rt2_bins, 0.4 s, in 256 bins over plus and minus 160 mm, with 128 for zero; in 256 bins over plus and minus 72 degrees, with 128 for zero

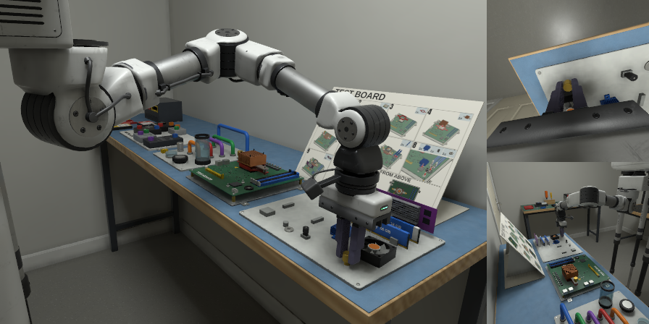R 611 -261 23, 0 0 -100, 0 100 0, 16. Base. Camera 147 -606 353, 55 79 -29, 82 -57 1

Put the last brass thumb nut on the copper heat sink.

0 142 169 147 128 128 147 255 128 128 128
